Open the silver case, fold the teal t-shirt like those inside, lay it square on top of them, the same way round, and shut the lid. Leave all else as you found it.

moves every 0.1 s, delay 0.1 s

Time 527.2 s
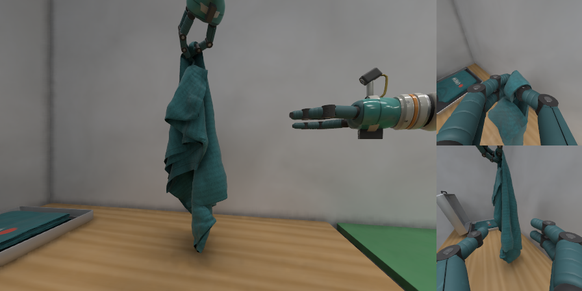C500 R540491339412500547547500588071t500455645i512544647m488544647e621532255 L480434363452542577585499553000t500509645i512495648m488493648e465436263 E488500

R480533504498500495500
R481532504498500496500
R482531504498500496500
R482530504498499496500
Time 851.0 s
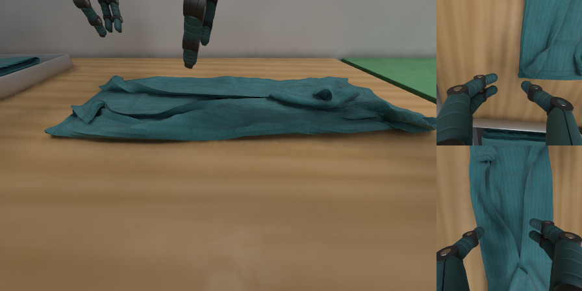C542 R487513316472595513502487599067t500452646i512537647m488537647e574481301 L435512363500600503505503400040t500529646i512472647m488472646e403459293 E500542

R478502485501500502500t500509500i500490500m500490500 L501506496
R477502487501500503500t500509500i500495500m500495500 L500506496498500500500
R477503487501500503500t500511500i500496500m500496500 L500506496497501500500
R476504488501500503500t500512500 L501507496497501500500
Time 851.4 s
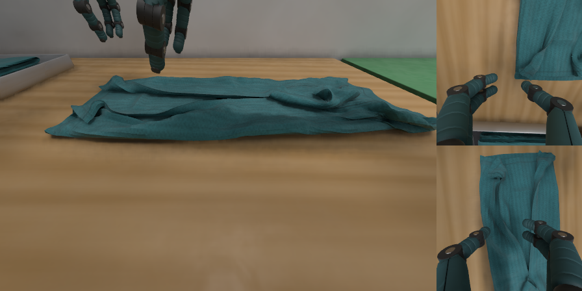C542 R477514310469594514502486599048t500464646i512529647m488529647e567483301 L435515361500600499504499400040t500529646i512472647m488472646e404460293 E500542

R476503489501500503500t500503499i500495499m500495499 L501507495497500500500
R476503490501501503500t500512497i500488497m500488497 L501506495497500500500
R476504491501501503500t500504500i500498500m500498500 L501506495497500500500
R475504492501500503500t500513498i500493499m500494499 L501506496497501500500
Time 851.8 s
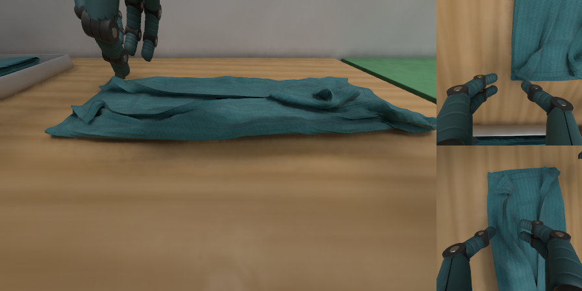C542 R468515306466593515504485599031t500473644i512522645m488522645e559485301 L435517359500600495504495400040t500529646i512472647m488472646e404462294 E500542

R476504494501500502500t500498501i500506501m500506501e482500500 L501506496497501500500
R476504495501500502500e482499499 L501506496497500500500
R477504496501500502500i500506501m500506501e482501498 L500506495497500500500
R477505496501501502500e482502497 L500505496
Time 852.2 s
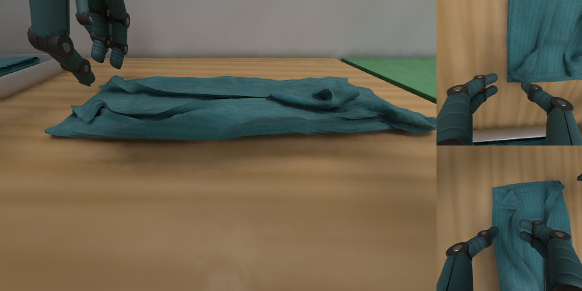C542 R458517304463591516504484599037t500472645i512526646m488527646e550485300 L436520357500600491503491400040t500529646i512472647m488472646e405463294 E500542

R478507496501501502500 L500506496497500500500
R479507497501500502500 L501505496
R480508497501500502500 L501506496498501500500
R480509497501500502500 L501505497498501500500
